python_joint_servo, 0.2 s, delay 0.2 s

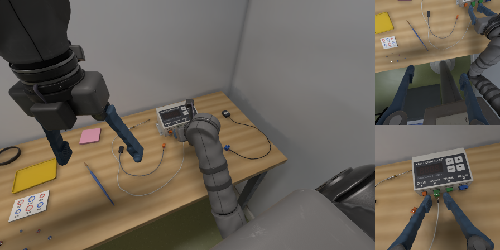R joints 5 -4 0 132 30 -114 38, 525 -249 47, 69 -7 -72, -10 -99 0, 32. L joints 117 21 -85 117 -97 111 -145, 340 12 300, 0 0 -100, -44 -90 0, 124. Camera 91 -39 578, 61 -34 -71, -48 -88 0
right.servo_j([0.088, -0.073, 0.008, 2.304, 0.532, -1.983, 0.668])
right.gripper.move(0.032)
left.servo_j([2.037, 0.373, -1.487, 2.042, -1.700, 1.941, -2.534])
left.gripper.move(0.124)

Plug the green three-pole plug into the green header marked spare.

right.servo_j([0.077, -0.042, -0.003, 2.246, 0.503, -1.890, 0.657])
